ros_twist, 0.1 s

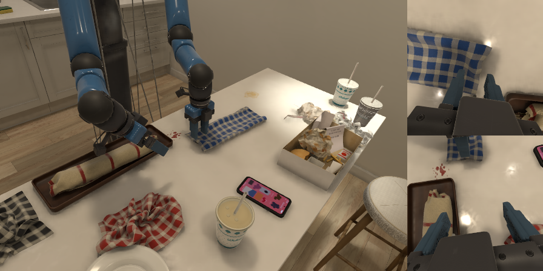R 563 -286 1041, 7 62 -78, 100 -1 9, 94. L 564 -74 971, 4 4 -100, -11 -99 -5, 36. Base. Camera 1043 -650 1560, -49 61 -63, 73 67 9

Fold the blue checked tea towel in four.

right_twist: {linear: {x: 0.000, y: 0.000, z: 0.000}, angular: {x: 0.00, y: 0.00, z: 0.00}}
right_gripper: {position: 0.094}
left_twist: {linear: {x: 0.000, y: -0.003, z: -0.089}, angular: {x: 0.02, y: 0.07, z: 0.00}}
left_gripper: {position: 0.036}
cmd_vel: {linear: {x: 0.000, y: 0.000}, angular: {z: 0.00}}
